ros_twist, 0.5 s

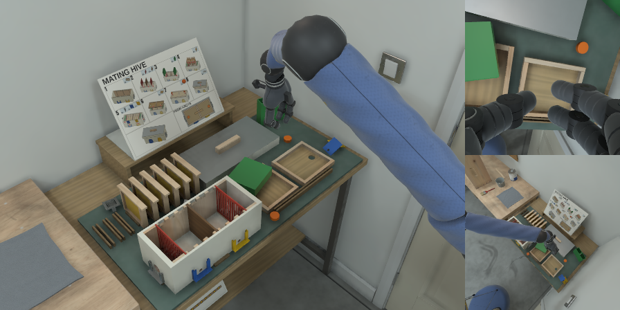R 82 -1027 241, -22 -10 -97, -89 -38 24, 14, tips 0 -18 176, 15 19 178, -15 17 178. Base. Camera 818 -18 1189, -36 -65 -66, -87 49 -1

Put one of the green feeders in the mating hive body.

twist: {linear: {x: 0.000, y: 0.000, z: 0.000}, angular: {x: 0.00, y: 0.00, z: 0.00}}
gripper: {position: 0.000}
thumb: {thumb_x: 0.000, thumb_y: 0.014, thumb_z: 0.000}
index: {index_x: 0.000, index_y: -0.014, index_z: 0.000}
middle: {middle_x: 0.000, middle_y: -0.014, middle_z: 0.000}
cmd_vel: {linear: {x: 0.000, y: 0.000}, angular: {z: 0.000}}
